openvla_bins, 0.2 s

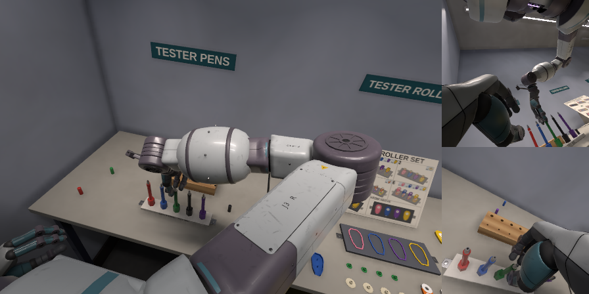R -170 154 792, -12 85 52, 43 -42 80, 22, tips 22 37 153, 34 79 155, 9 80 155. L -470 280 616, 71 -12 69, -28 86 43, 30, tips 22 -33 154, 30 -83 155, 6 -84 154. Base. Camera 1598, 8 -80 -60

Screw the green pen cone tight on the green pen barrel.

130 126 127 134 68 83 48 128 128 128 128 128 128 128 128 128 128 128 128 128 128 128 64 128 128 128 128 128 128 128 128 128 128 128 128
